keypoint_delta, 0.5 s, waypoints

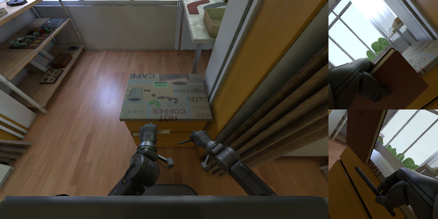R 148 629 262, -19 92 34, -44 -39 81, 5, tips 13 29 104, 20 49 107, 5 46 106, -9 36 47, -19 35 43. L -45 505 243, 0 88 48, 0 48 -88, 10, tips 12 -26 104, 20 -49 105, 3 -48 105, -10 -48 102, -22 -46 91. Base. Head 0 54. Camera 1195, 0 81 58, 100 0 0

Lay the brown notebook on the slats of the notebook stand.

R500449500497497504502501495t501513495i500494498m500493496r500500500l500500500 L500449499500494510500504492t501468484i497518492m501507497r500503499l501502499 B500500500 E499500
